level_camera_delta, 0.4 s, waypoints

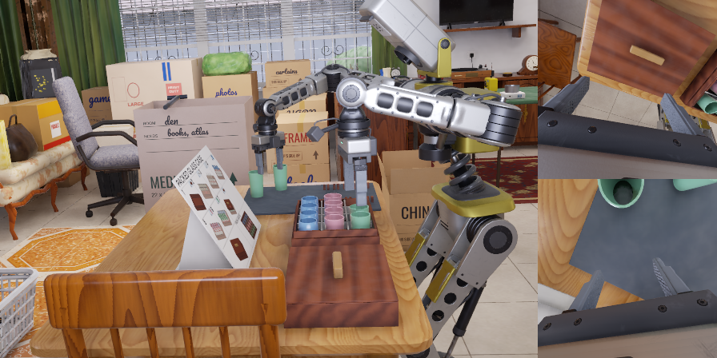R -25 464 1978, 1 100 0, 76 0 64, 76. L 158 342 1193, 0 100 0, -7 0 100, 110. Base. Camera 1354, -2 25 97, 100 6 0

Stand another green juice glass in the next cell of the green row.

R444505592501500500500 L500500500 B500500500
